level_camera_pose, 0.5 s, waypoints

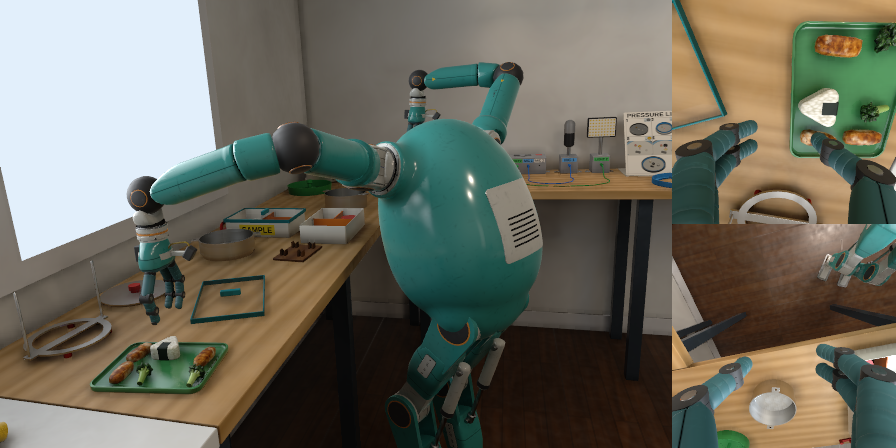R 269 263 1977, -8 100 4, -44 0 -90, 70, tips 0 -44 146, 12 43 147, -12 43 147. L -376 427 1028, 0 100 -1, -19 -1 -98, 58, tips 0 38 146, 12 -37 147, -12 -37 146. Base. Camera 507, -2 26 97, 100 7 0
R567566744492600504456500410070t500500500i500500500m500500500 L406607507500600499481499402058t500500500i500500500m500500500 B500500500

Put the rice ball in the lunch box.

R567566744493600503456500410070t500501500 L410607494500600499481499402058
